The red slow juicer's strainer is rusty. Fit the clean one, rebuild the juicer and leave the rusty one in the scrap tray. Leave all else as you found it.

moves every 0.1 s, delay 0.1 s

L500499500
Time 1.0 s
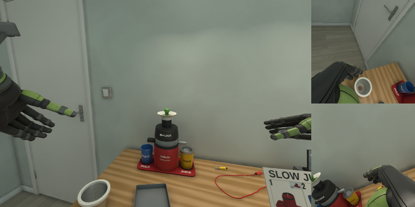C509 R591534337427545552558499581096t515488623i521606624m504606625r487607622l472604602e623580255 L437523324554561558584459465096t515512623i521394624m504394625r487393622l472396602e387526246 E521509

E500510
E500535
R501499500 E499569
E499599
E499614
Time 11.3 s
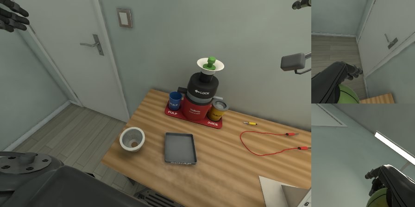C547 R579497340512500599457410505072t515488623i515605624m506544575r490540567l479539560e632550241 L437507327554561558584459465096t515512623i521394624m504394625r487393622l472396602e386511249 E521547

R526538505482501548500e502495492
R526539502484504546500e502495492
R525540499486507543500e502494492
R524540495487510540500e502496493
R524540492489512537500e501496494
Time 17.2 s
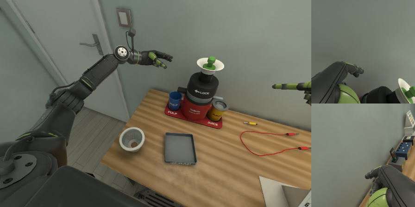C547 R613559323503557582600500496072t515488623i515605624m506544575r490540567l479539560e634545229 L518574388591528468470488405096t515512623i524395624m506394625r490460566l479461560e421578320 E521547

L538511491508505501500e525503508
L529508492506504501500e520503505
L521506494505503501500e515501504
L512503496
L504500497501501500500
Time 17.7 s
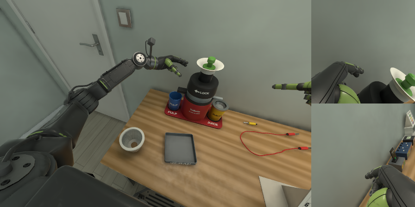C547 R613559323503557582600500496072t515488623i515605624m506544575r490540567l479539560e634545229 L535580385587534464462499407096t515512623i524395624m506394625r490460566l479461560e433580324 E521547

L500499498501500500500
hold
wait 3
L499498499
L498497498
hold
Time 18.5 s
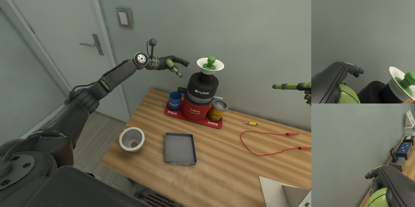C547 R613559323503557582600500496072t515488623i515605624m506544575r490540567l479539560e634545229 L536580385587534464462500407096t515512623i524395624m506394625r490460566l479461560e434580324 E521547

hold
hold
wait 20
Rt500502501i500496501 L505498499500503500500t500498501i500503501m500502500
Rt500512502i500483502 L513497499500507500500t500488501i500508501m500512500
Rt500512501i500483501 L521497500500511500500t500489501
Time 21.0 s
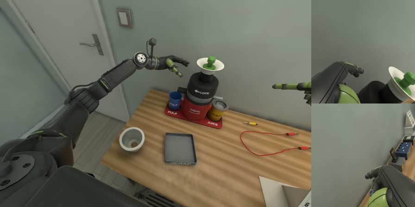C547 R613559323503557582600500496071t515488623i515605624m506544575r490540567l479539560e634545229 L536579385586534463461500408096t515512623i524395624m506394625r490460566l479461560e435580325 E521547

Rt500513501i500487501 L526497499500513500500t500494500i500505500m500505500
Rt500508500i500489500 L530496493500514500500t500498500i500504500m500503500
Ri500495500 L531497488500514500500t500494501m500504500
Rt500502498i500497500 L529497484500512500500t500499500m500502500
Rt500508499i500497500 L526498482500510500500
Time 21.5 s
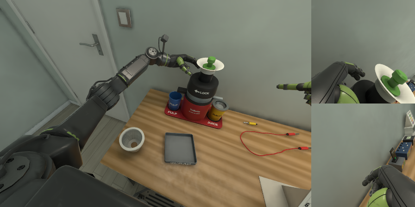C547 R612559323503557582600500496044t515504625i515582626m506544575r490540567l479539560e634545229 L550579381575534443440500420080t515501624i524405626m506406625r490460566l479461560e456576328 E521547

R499498499t500507500i500499500 L521499484500508500500
Rt500506500i500491499m500500499r500500499l500500499 L516499488501505500500
Rt500503500i500498500m500500499l501500500 L508498493501503500500
Rt500503500m500500499 L501499497
Rt500505500i500496500
